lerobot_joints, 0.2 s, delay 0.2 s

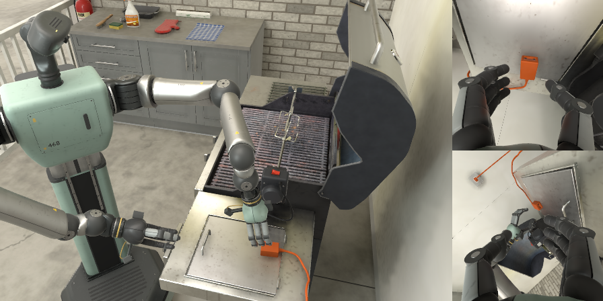R joints 105 10 -142 110 29 -30 -45, 538 163 159, 46 82 -33, -63 4 -78, 54, tips 0 -36 145, 23 35 146, 0 35 146, -23 35 146. L joints 101 50 -110 80 -76 -6 82, 626 438 106, 18 20 -96, -80 61 -3, 61, tips 0 40 145, 23 -39 147, 0 -38 146, -23 -38 147. Torso joints 789. Camera 1251 -64 1056, -68 40 -61, 51 86 -1
{"right_j1.pos": 104.8, "right_j2.pos": 10.3, "right_j3.pos": -142.2, "right_j4.pos": 110.0, "right_j5.pos": 29.3, "right_j6.pos": -29.8, "right_j7.pos": -45.4, "right_grip.pos": 43, "right_thumb_x.pos": 0.0, "right_thumb_y.pos": -36.4, "right_thumb_z.pos": 144.9, "right_index_x.pos": 23.0, "right_index_y.pos": 35.3, "right_index_z.pos": 146.4, "right_middle_x.pos": 0.0, "right_middle_y.pos": 35.3, "right_middle_z.pos": 146.4, "right_ring_x.pos": -23.0, "right_ring_y.pos": 35.3, "right_ring_z.pos": 146.4, "left_j1.pos": 100.8, "left_j2.pos": 50.3, "left_j3.pos": -110.3, "left_j4.pos": 79.8, "left_j5.pos": -75.8, "left_j6.pos": -6.2, "left_j7.pos": 82.1, "left_grip.pos": 48, "left_thumb_x.pos": 0.0, "left_thumb_y.pos": 40.1, "left_thumb_z.pos": 144.6, "left_index_x.pos": 23.0, "left_index_y.pos": -38.5, "left_index_z.pos": 146.7, "left_middle_x.pos": 0.0, "left_middle_y.pos": -38.3, "left_middle_z.pos": 146.5, "left_ring_x.pos": -23.0, "left_ring_y.pos": -38.5, "left_ring_z.pos": 146.5, "t1.pos": 788.6}

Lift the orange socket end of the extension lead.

{"right_j1.pos": 89.8, "right_j2.pos": 14.1, "right_j3.pos": -135.3, "right_j4.pos": 91.2, "right_j5.pos": 33.4, "right_j6.pos": 0.9, "right_j7.pos": -74.1, "right_grip.pos": 44, "right_thumb_x.pos": 0.0, "right_thumb_y.pos": -37.3, "right_thumb_z.pos": 144.9, "right_index_x.pos": 23.0, "right_index_y.pos": 35.9, "right_index_z.pos": 146.4, "right_middle_x.pos": 0.0, "right_middle_y.pos": 35.9, "right_middle_z.pos": 146.4, "right_ring_x.pos": -23.0, "right_ring_y.pos": 35.9, "right_ring_z.pos": 146.4, "left_j1.pos": 101.5, "left_j2.pos": 49.9, "left_j3.pos": -111.3, "left_j4.pos": 80.2, "left_j5.pos": -76.2, "left_j6.pos": -5.6, "left_j7.pos": 81.7, "left_grip.pos": 49, "left_thumb_x.pos": 0.0, "left_thumb_y.pos": 40.3, "left_thumb_z.pos": 144.5, "left_index_x.pos": 23.0, "left_index_y.pos": -39.8, "left_index_z.pos": 146.8, "left_middle_x.pos": 0.0, "left_middle_y.pos": -38.7, "left_middle_z.pos": 146.5, "left_ring_x.pos": -23.0, "left_ring_y.pos": -39.6, "left_ring_z.pos": 146.6, "t1.pos": 788.4}
